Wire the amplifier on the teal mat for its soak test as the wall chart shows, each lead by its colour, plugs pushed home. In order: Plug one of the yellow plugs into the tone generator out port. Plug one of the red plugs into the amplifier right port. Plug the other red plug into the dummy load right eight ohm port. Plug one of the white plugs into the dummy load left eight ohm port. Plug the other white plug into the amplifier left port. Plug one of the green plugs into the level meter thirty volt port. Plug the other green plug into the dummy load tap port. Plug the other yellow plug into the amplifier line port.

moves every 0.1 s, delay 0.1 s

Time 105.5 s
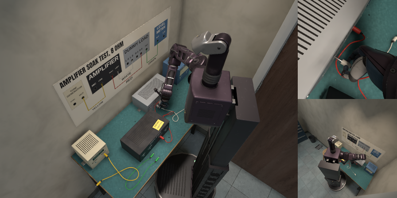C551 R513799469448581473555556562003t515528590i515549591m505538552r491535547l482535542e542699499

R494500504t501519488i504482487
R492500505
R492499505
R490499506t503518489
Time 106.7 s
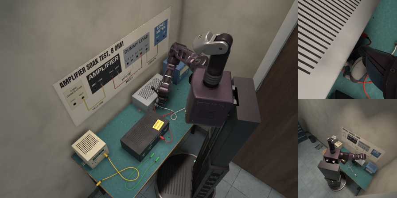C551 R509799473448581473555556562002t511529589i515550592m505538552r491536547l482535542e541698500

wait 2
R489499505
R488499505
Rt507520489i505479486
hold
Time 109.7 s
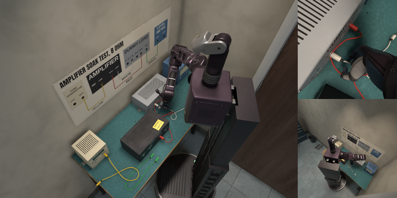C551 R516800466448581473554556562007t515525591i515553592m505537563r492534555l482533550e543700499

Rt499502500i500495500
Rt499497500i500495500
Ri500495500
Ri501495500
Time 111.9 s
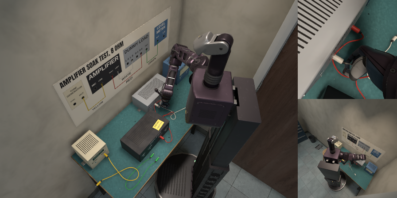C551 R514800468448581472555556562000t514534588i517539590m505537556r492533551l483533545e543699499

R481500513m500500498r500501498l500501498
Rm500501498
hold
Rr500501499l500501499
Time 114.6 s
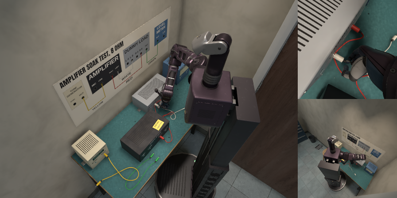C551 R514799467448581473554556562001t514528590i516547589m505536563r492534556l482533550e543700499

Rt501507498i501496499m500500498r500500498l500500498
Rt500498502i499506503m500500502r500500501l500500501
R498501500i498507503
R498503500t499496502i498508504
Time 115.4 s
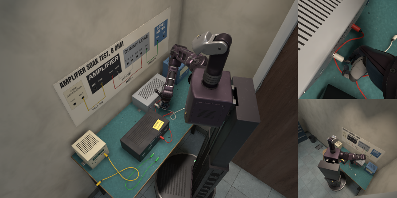C551 R514800467448581473554556562000t515529590i516547589m505536563r492534555l482533550e542700499

Ri498509505
R498503500
Ri497510506m501500500
Ri497511506
hold
Ri497512506
R499501500
R500499500i497512507m499500500
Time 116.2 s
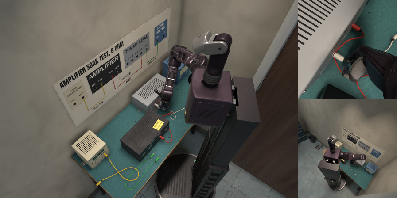C551 R514800467448581473554556562001t514529590i516548590m506537562r492534555l482533550e542701499

R501499499i497512506
R502501498i497512506
R504502497
R504500495i501494497
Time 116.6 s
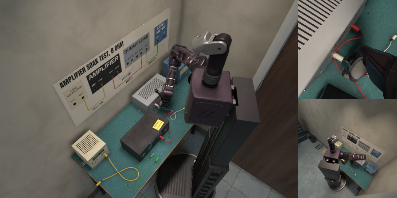C551 R514800467448581473554556562006t514529590i513558596m505537562r492534555l482533550e542700499

R503499496i502490495
hold
hold
Ri500498499
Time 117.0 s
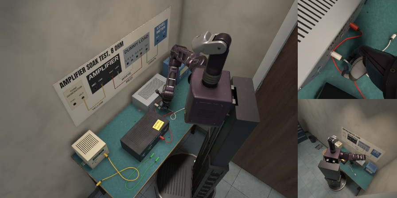C551 R516800466448581473554556562003t514529590i515552593m505537562r492534555l482533550e543701499

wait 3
R500500499t500493501i499506500
hold
Rt500494500
hold
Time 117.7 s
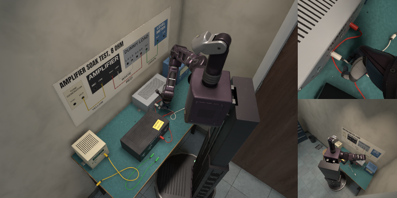C551 R516800466448581473554556562008t514525591i514555592m505537562r492534555l482533550e543701499

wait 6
R500500500
R499500502500501500500
R496500505
R493499508501501500500
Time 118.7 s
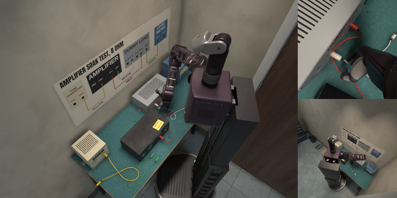C551 R515800467448581473555556562012t514522590i514557592m505537562r492534555l482533550e543700499

R491499510
R490500510
R490500508
R492500505
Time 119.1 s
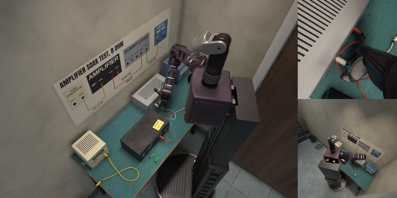C551 R512800470448581474555555562012t514522590i514557592m505537562r492534555l482533550e542699499

R496500503
hold
R500499499
hold
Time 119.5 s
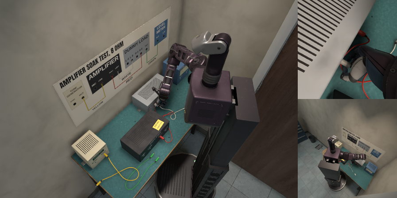C551 R510800472448581474555556562012t514522590i514557592m505537562r492534555l482533550e542699499

hold
Rt500505500i501494500
hold
hold
Ri500494500
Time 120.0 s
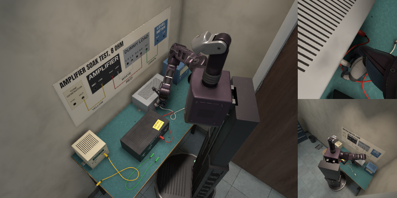C551 R510800472448581474555556562006t514526591i515552592m505537562r492534555l482533550e542699499

Rt500497500i500498500
Rt500503497i501493496m500500499r500500499l501500499
Rt502511494i503488492m500500497r500500497l501500498
Rt502516492i504484489
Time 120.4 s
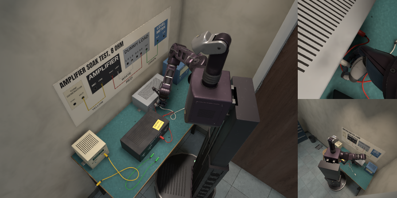C551 R510800472448581474555556562005t514525590i515549592m505537562r492534555l482533550e542699499

Rm500500497l501500498
Rt501516493i500484490m500500497r500500498l500500498
Rr500500498
Rm500500497r500500498l500500498
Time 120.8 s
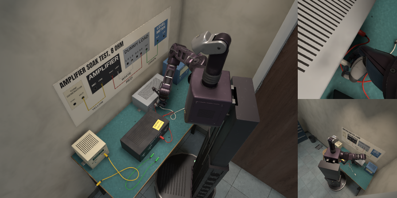C551 R510800472448581474555556562002t514527589i515549591m505537558r492534552l483533547e542699499

Rt503515492r500500498
hold
Rm500500498r500500498l500501498
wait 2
R501500498m500501498r500501499l500501499
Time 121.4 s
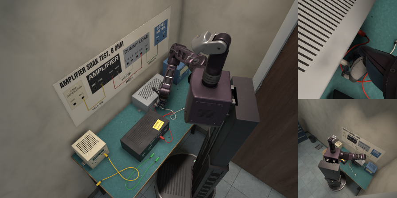C551 R510800472447581474555556562002t515528589i515549591m505537554r492534549l482534544e542699499

R503500497
R504499496
R506499495
R507500494r499501499l500501499
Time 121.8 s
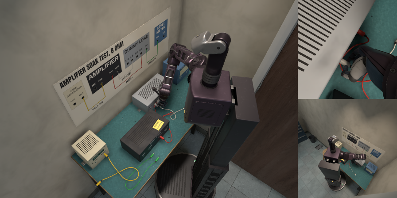C551 R510800472447581474555556562003t516528590i516549591m505538553r492535548l482535543e542699499

R508500493
R511499491
R513499489
R514499488
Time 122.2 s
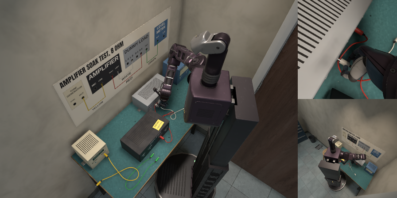C551 R512800470448581474555555562003t516527590i516548591m505538552r491535547l482535543e542699499

R511499490500501500500
R506500494
hold
hold
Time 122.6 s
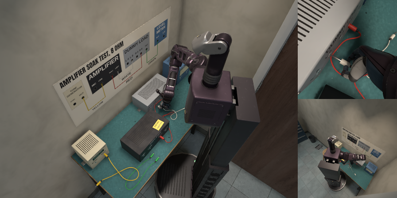C551 R516800467447581474556556562003t515528590i516548591m505538552r491535547l482535543e543701499

hold
hold
R498499498
R496499496
R495502495
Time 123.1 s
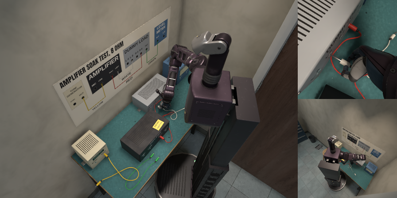C551 R516800467447581474556556562003t515528590i516548591m505538552r491535547l482535543e543701499

R496506496
R498510497
R500512498
R501513498
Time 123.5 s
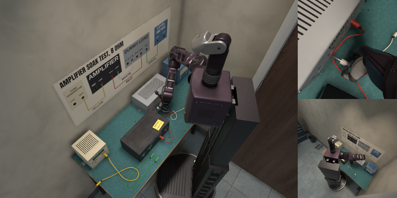C551 R514803465447581474556556562003t515528590i516548591m505538552r491535547l482535543e541704497

R503511498
R506507495
R509503494
R510499493
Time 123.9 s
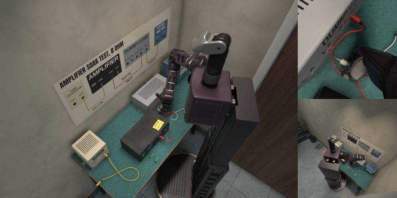C551 R516807464447581474556556562003t515528590i516548591m505538552r491535547l482535543e541706496

R511498493
R510494495
R507491497
R505488498
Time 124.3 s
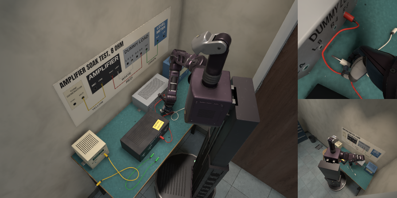C551 R520804462447581474556556562003t515528590i516548591m505538552r491535547l482535543e543706496

R504488498
R504489499t501517491i503483489r500501500
R503491499
hold
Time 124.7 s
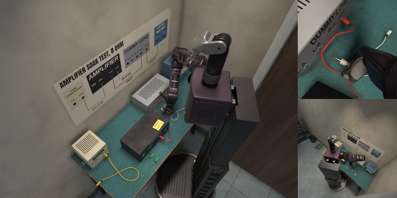C551 R522801462447581474556556562003t515528590i516548592m505538552r491536547l482535543e545704498

hold
hold
hold
hold
